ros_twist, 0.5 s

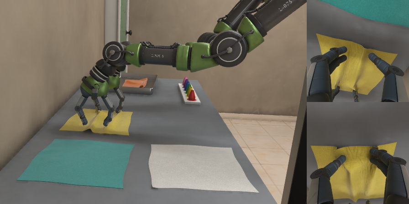R 715 -114 19, -2 0 -100, -100 5 2, 57, tips 0 -38 145, 12 36 147, -12 36 146. L 740 84 39, -2 0 -100, 100 5 -2, 52, tips 0 35 146, 12 -34 147, -12 -34 146. Base. Camera 600 1062 397, -5 -96 -28, -100 4 5

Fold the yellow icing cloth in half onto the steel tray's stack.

right_twist: {linear: {x: 0.010, y: 0.000, z: 0.025}, angular: {x: 0.00, y: 0.00, z: 0.00}}
right_gripper: {position: 0.025}
right_thumb: {thumb_x: 0.000, thumb_y: 0.033, thumb_z: -0.006}
right_index: {index_x: 0.000, index_y: -0.026, index_z: -0.004}
right_middle: {middle_x: 0.000, middle_y: -0.025, middle_z: -0.002}
left_twist: {linear: {x: -0.001, y: 0.000, z: 0.001}, angular: {x: 0.00, y: 0.00, z: 0.00}}
left_gripper: {position: 0.052}
left_thumb: {thumb_x: 0.000, thumb_y: 0.000, thumb_z: 0.000}
left_index: {index_x: 0.000, index_y: 0.000, index_z: 0.000}
left_middle: {middle_x: 0.000, middle_y: 0.000, middle_z: 0.000}
cmd_vel: {linear: {x: 0.000, y: 0.000}, angular: {z: 0.000}}
